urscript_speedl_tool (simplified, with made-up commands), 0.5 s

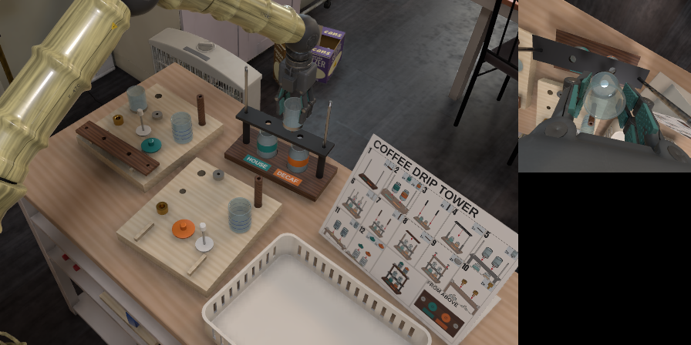R 108 979 1099, 0 100 0, 84 0 -54, 54. Base. Camera 2089, 1 75 67, 100 -2 0

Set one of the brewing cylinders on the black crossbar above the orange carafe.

speedl(in_tool([0.035, 0.025, 0.037, 0.00, 0.00, -0.01]), a=5)
rq_move(152)
set_base([0.000, 0.000, 0.000])
